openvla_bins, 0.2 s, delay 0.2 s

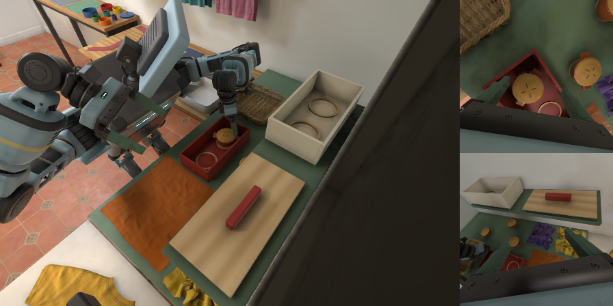R -179 -55 515, 80 47 37, -16 77 -62, 110. L 17 -125 987, 17 67 73, 9 72 -68, 102. Base. Camera 817, 1 -63 -78

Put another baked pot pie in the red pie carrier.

128 128 128 128 128 128 255 139 130 128 120 107 114 237 128 128 128
